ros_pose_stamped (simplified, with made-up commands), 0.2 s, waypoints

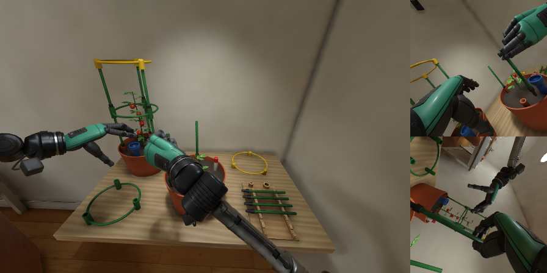R 543 72 355, 100 -7 -6, 7 99 13, 6, tips 14 36 124, 24 57 126, 7 58 125, -10 42 56, -22 42 51. L 586 231 307, 41 -45 -79, -54 58 -61, 96, tips 15 9 124, 21 -102 125, 4 -103 125, -13 -103 122, -27 -98 105. Base. Head -4 19. Camera 174 -6 575, 87 -7 -49, -7 -100 1
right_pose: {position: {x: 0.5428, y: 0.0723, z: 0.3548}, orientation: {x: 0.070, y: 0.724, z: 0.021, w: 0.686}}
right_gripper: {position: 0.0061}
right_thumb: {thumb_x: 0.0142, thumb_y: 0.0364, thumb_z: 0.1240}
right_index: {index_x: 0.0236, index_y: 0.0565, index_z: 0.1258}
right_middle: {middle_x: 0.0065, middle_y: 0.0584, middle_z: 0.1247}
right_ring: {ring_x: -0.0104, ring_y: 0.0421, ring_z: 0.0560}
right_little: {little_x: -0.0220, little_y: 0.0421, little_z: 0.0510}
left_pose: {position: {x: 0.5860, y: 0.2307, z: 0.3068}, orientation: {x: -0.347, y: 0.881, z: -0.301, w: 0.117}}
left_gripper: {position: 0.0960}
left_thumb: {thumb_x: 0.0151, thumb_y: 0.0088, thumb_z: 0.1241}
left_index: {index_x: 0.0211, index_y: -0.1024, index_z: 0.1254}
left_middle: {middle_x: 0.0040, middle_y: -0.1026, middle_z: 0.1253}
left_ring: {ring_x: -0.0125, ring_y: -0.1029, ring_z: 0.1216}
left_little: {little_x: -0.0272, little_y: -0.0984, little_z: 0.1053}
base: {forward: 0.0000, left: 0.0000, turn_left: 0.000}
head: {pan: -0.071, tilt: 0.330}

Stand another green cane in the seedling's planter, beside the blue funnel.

right_pose: {position: {x: 0.5752, y: 0.0823, z: 0.3644}, orientation: {x: 0.015, y: 0.712, z: 0.009, w: 0.702}}
right_gripper: {position: 0.0000}
right_thumb: {thumb_x: 0.0160, thumb_y: 0.0486, thumb_z: 0.1196}
right_index: {index_x: 0.0225, index_y: 0.0496, index_z: 0.1234}
right_middle: {middle_x: 0.0059, middle_y: 0.0539, middle_z: 0.1229}
right_ring: {ring_x: -0.0106, ring_y: 0.0423, ring_z: 0.0559}
right_little: {little_x: -0.0216, little_y: 0.0421, little_z: 0.0509}
left_pose: {position: {x: 0.5859, y: 0.2306, z: 0.3068}, orientation: {x: -0.346, y: 0.881, z: -0.301, w: 0.116}}
left_thumb: {thumb_x: 0.0152, thumb_y: 0.0089, thumb_z: 0.1243}
left_index: {index_x: 0.0211, index_y: -0.1024, index_z: 0.1255}
left_middle: {middle_x: 0.0040, middle_y: -0.1019, middle_z: 0.1258}
left_little: {little_x: -0.0280, little_y: -0.1013, little_z: 0.1038}
base: {forward: -0.0001, left: 0.0000, turn_left: 0.000}
head: {pan: -0.072, tilt: 0.332}
